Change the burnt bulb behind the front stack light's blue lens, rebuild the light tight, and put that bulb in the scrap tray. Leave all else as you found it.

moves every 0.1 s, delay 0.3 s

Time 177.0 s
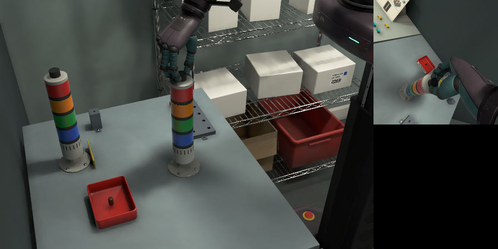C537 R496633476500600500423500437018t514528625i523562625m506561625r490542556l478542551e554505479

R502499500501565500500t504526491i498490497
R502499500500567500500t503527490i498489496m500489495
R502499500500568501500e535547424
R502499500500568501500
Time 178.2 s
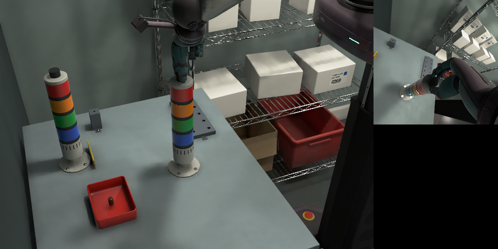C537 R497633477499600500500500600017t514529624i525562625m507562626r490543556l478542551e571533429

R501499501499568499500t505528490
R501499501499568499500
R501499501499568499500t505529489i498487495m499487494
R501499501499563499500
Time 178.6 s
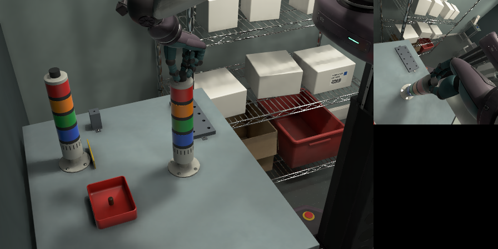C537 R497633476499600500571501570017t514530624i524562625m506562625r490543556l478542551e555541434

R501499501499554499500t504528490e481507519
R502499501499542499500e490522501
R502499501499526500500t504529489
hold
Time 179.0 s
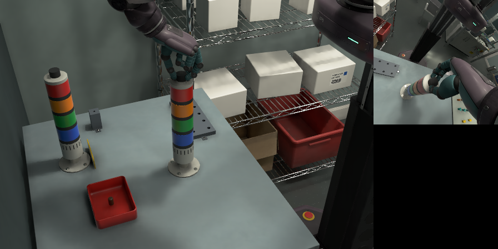C537 R496633476499600501600501501017t515530624i524562625m505561625r490543556l478542551e543544444

hold
R501499501500501500500
hold
hold
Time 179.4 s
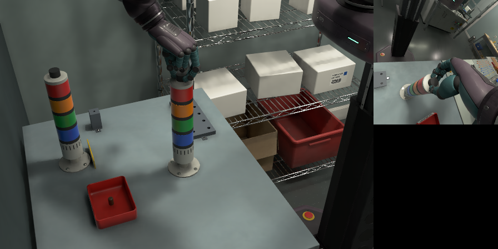C537 R496633476500600500594500465017t514529624i524562625m505561625r490543556l478542551e541548445

R502499501500499500500t504522493i498490497m500490496
Rt502509498i499496499m500496499
R501499501500497500500t500499500i500501500m500501500
R501499501500495500500t500498500i500503500m500503500
R501499501500489500500t500496500i500505500m500505500e502506495
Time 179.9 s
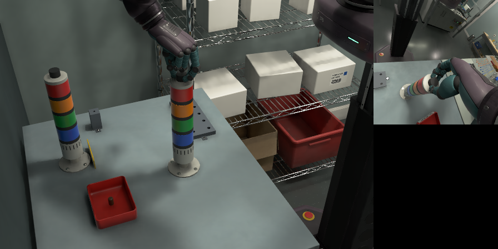C537 R496633476500600500594500465017t514529624i524562625m505561625r490543556l478542551e541549444

R501500501500481500500t500493500i500509500m500509500r500500503l501498502
R501500501500469500500t501494499i500506500m501508500r500499503l500499503
R501500501500457500500t501497499m501505499r500498507l501498506
R501499500500445500500t501500500i499500500m501501500r500499504l500499504e524505474
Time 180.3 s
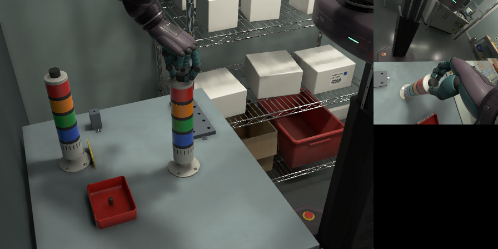C537 R497633476500600500595500470023t514526625i524565625m505564625r490543556l478542551e541549444

R501499500500437500500i499500500
R501499500500432500500r500500502l500500502
R501498501501430500500t500501500
R501498501501430500500r500500502e552489468
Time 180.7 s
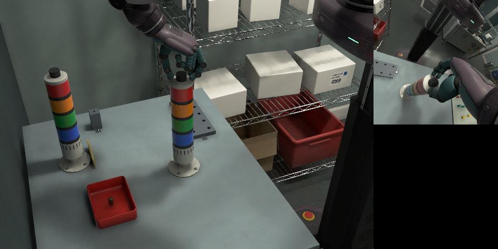C537 R497633477500600500599501513035t515521624i524571625m506572625r490541562l478540556e546551438

R501499501501430500500r500500502l501500501
R500499501501430500500l501500501
R501499502501430500500
R501499502501430501500r500499501l500499501
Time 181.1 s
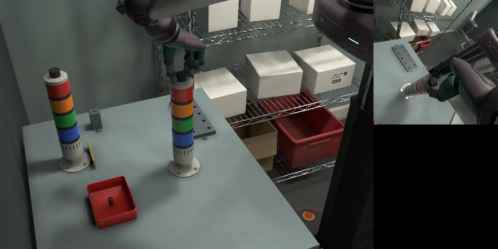C537 R497633476500600499561501580034t515522625i523571625m506571625r490541564l478540558e560548428

R502499501501430501500
R502499501501430501500
R502500502500431501500
R502500502500434501500
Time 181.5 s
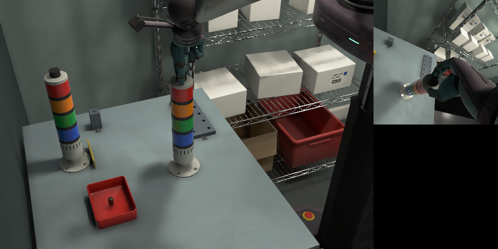C537 R496633476501600499485501599034t515522624i523571625m506571625r490541565l479539559e576539423

R501499502500439501500
R501498499499443502500e459449595
R500498498498447501500
R501497497498449501500m500502501
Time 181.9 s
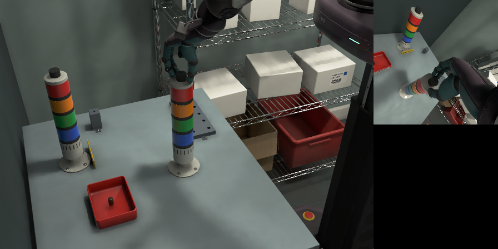C537 R497634477502600500419501558033t515522624i523571625m506570625r490540566l478539560e575517438

R501497498498452501500e473484590
R501497499498455501500m500503501
R501498500498458500500
R501498501498460500500e486502570
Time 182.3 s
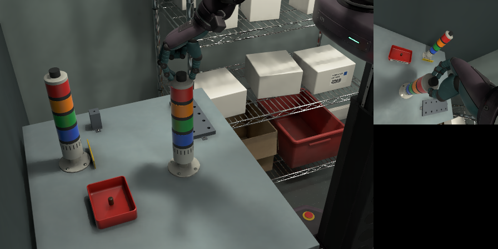C537 R496634477501600502400501499033t515522624i523572625m506570625r490540566l478539560e561503468

R500498502498461500500m500499500e488506550
R500498502498461500500e488508523
R501499501499462500500e487510500
R503500501500456499500
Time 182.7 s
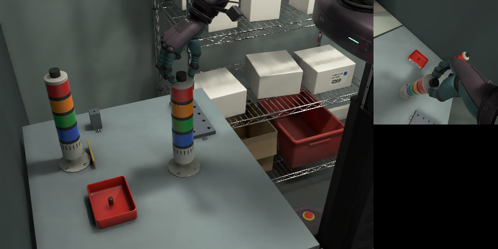C537 R496633476500600501413501451034t515522624i523571625m506573626r490540566l478539560e555501494

R503500501500447499500
R503500502500438499500
R503501504500433499500
R503501503501431499500
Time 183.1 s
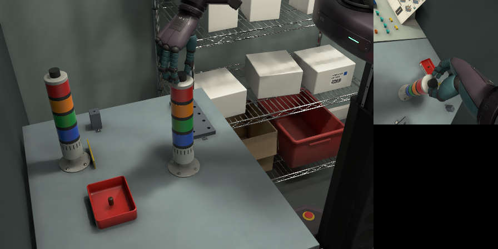C537 R496633476499600500444499417034t515522624i523571625m506571626r490540566l478539560e551504498

R502500502501430499500
R501499502501430499500
R501500502500430499500e480530462
R500500501500435499500e487529446
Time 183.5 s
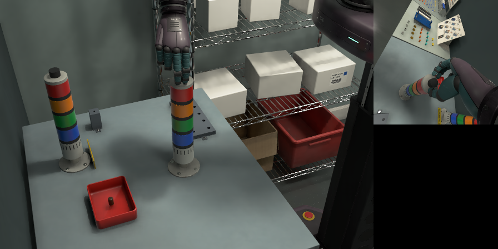C537 R496633476499600500514500401034t515522624i523571625m506571626r490540566l478539560e542512496

R501500499500444499500e495526439
R501499498500459500500e500520450
R501499499500476500500
R501499500500489500500
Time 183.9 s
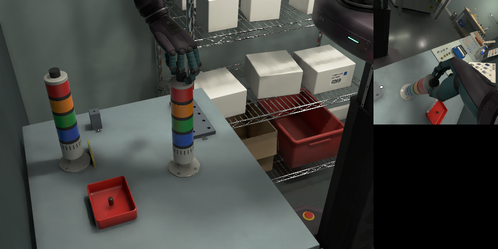C537 R497633477500600500581500441034t515522624i523571625m506571626r490540566l478539560e536521485

R500499501
hold
hold
Rt500506500i500495501m500493500
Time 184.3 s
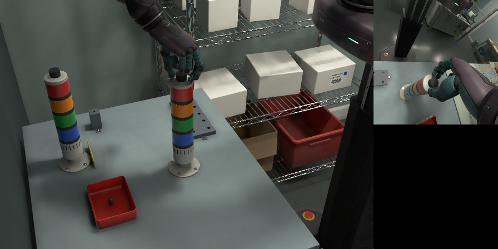C537 R497633477500600500596500474034t515522624i523571625m506571626r490540566l478539560e536526473

Rt500505499i500497500m500497499e500503493
R501499501500501500500t502521494i499491498m500489496r500501498l501501498
R501499501500502500500t500504500i500494500m500494500r500501500l501500500e501505490
R501499500500504500500t500497501i500497501m500497501r500500501
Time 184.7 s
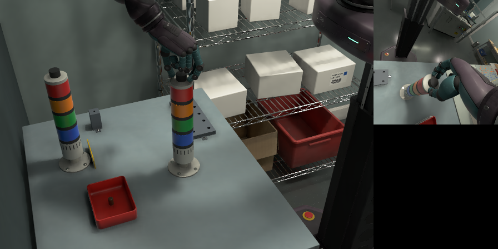C537 R496633476500600500597500474029t515525624i523569626m506568626r490540566l478539560e536526472

R502499500500507500500t501510498i500497499m500497499r500500501
R501500501500515500500t503531487i498488495m499488493r500500497l500501498
R501500501500523500500t506547474i497480491m499481489r500500497l501500497
R502500501500535500500t507546474i497480491m499481490r500500497l501500497
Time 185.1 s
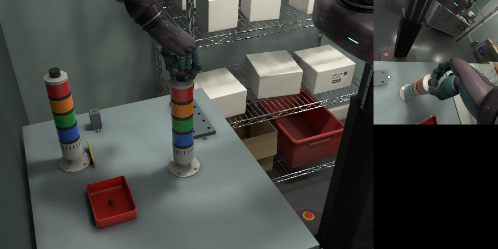C537 R496633476500600500596500472022t515527624i523564626m506564626r490540566l479539559e536527470

R502499500500545500500t507546473i497477490m499478489r500500497l501500497
R502499500500555500500
R502499500500562500500t508546473r500500497l500500498
R502499499500565501500t508544475i497478491r500501497l500500498
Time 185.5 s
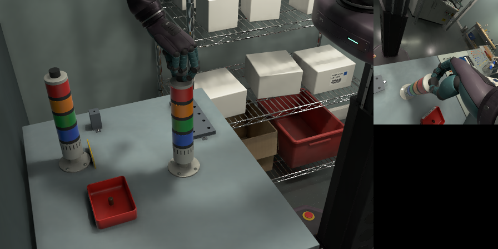C537 R496633477500600500584500446017t515531623i523563624m507563624r490540563l479539557e536526472

R502499499500567501500t507543477i497479492m501480490l500500498
R501499499500567500500t507541478i497480492m501481491r500501497l500501498
R501499499500567500500t506539480i497481492m501482491e525472503
R502499499500567500500t505537482i498482493m500483492r500501498l500501499
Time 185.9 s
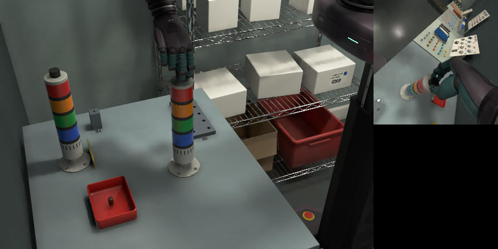C537 R496633477500600500530500405016t515531623i523563624m504562624r490541559l479539554e539520476

R502499499500567501500t505536483m500485492l500501499
R502499499500567500500t504535484i498484494m499485493
R501499499500567500500t504534485m500486493r499501499l500501499e531484477
R501499500500567500500t504533486i497486495m500487494
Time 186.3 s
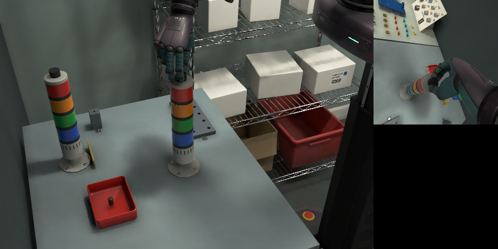C537 R496633477500600500455500410017t515530624i524563625m506562624r490542557l478540552e547511477

R501499500500567500500t504532486i497486495
R502500500500567500500
R502500500500567500500t505533486
R501499500500567500500t505535484i497485494m500486493
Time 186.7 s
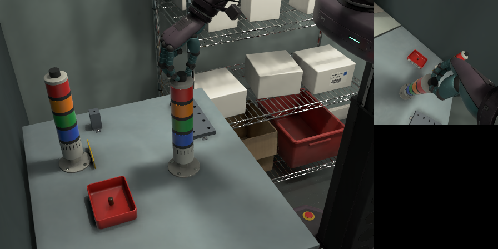C537 R496633477500600500406500466017t515530624i524562625m506562624r490543556l478541551e557505471

R501499500500567501500t506536483i497484494m500485493e534537432
R501499500500567501500
R501499500500567501500t506537483i497483494
R500499500500567501500
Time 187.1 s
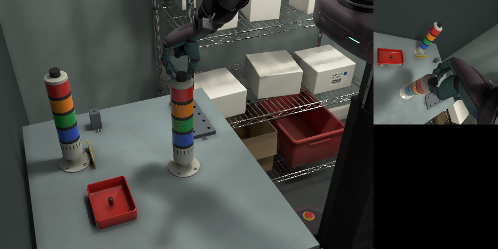C537 R496633477501600500409501541017t515530624i524563625m506562624r490543556l478542551e569509450

R500499500500567500500
R500499500500567500500t507536484i497484494
R501499501500567500500t508534484
R501499501500564500500t509534485i498485494
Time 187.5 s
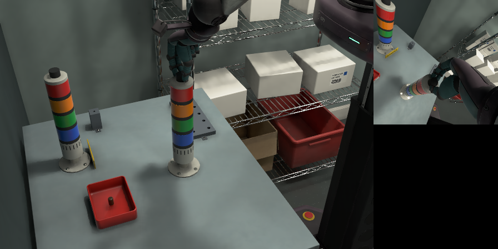C537 R497633477500600500463500593017t514530624i524562625m507562625r490543556l478542551e574522434

R501499501500559499500
R501499501499553499500
R502499501499547499500t511532486i497487495
R502499501499541500500
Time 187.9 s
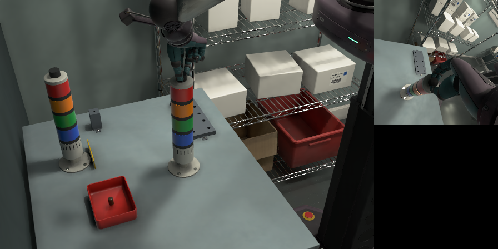C537 R496633476499600501536500593017t512531623i524562625m507563625r490543556l478542551e565534431

R502499501500535500500t514532486e477513513
R502499501500529500500t515532486
R502499501499523500500t517532486
R501499501499515500500i496487495
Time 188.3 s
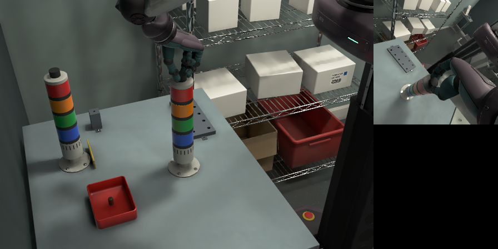C537 R496633477500600501578500563016t509531623i525561624m508564625r490543556l478542551e553539437

Rt518531486
hold
Rt519531487m497485493
hold
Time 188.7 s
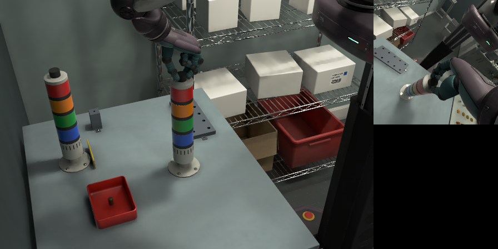C537 R496633476500600501590500543015t509531623i525562624m508563625r490543556l478542551e548542439

Rt518531486i497484495m498488494
Rt509516495i498491497m501496498
Rt499499500i500499500m502502501
Rt499497500i499501500m502505501
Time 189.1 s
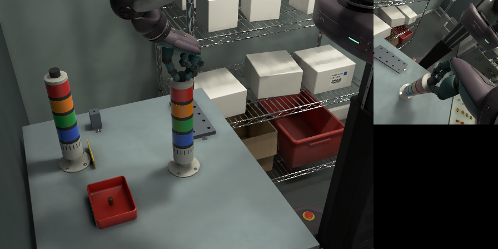C537 R497633475500600500591500542013t512532623i524564625m505558623r490543556l478542551e548542440

R500499505t499495500i500503500m501507501
R500499504t502489500i500510500m501513501r500499502l500499501
Rt504482500i500515500m500520500r501497503l501497503
Rt504486501i499511500m500515501r500498506l501498505
Rt502493501m500507501r500499504
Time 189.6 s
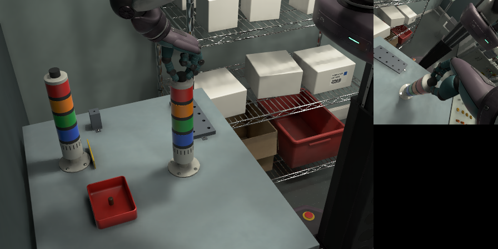C537 R497633476500600500591500541021t510529623i524566625m506563624r490543556l478542551e548542440

Rr500500503
Rt501501500m500499500r500500502l500500502
Rt501501500r500500502
Rr500500502l500500502
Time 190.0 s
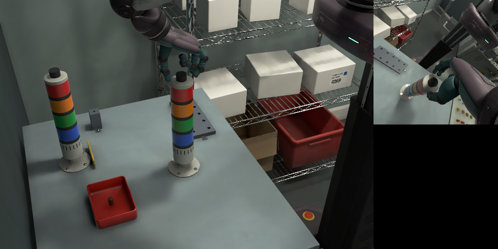C537 R496633476500600500591500541052t514513624i524579625m507581625r490540561l479539555e548542440

R501496501r500500502
R501492501r500500502l501500502
R502482502r500500502
R504471503
R512463506e515478499
R523460511e522472498
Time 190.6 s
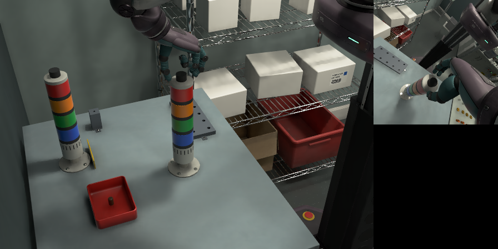C537 R496632476500600500591500541050t515514624i524579625m507580625r490540565l478539558e548541440

R533463515e527469497
R538468517e528469498
R534476516e524475499
R526483513
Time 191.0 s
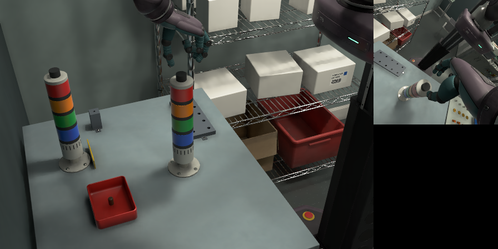C537 R500622478500600500591500541050t515514624i524579625m507580625r490540566l479539559e553534440

R517490509
hold
hold
hold
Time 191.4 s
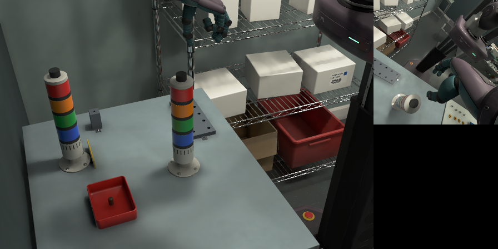C537 R511613483499600500591500541050t515514624i524579625m507580625r490540566l479539559e561525440

R501499501
hold
hold
hold
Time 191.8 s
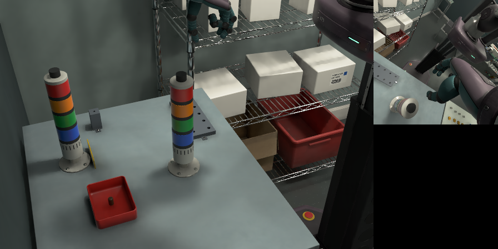C537 R513611484500600500591500541050t515514624i524579625m507580625r490540566l479539559e563523440

hold
hold
hold
hold
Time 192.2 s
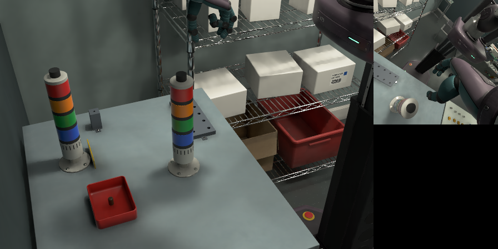C537 R513611483500600500591500541050t515514624i524579625m507580625r490540566l479539559e563523440

hold
hold
hold
hold
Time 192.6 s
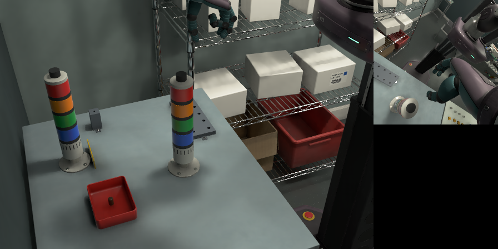C537 R513611483500600500591500541050t515514624i524579625m507580625r490540566l479539559e563523440

done
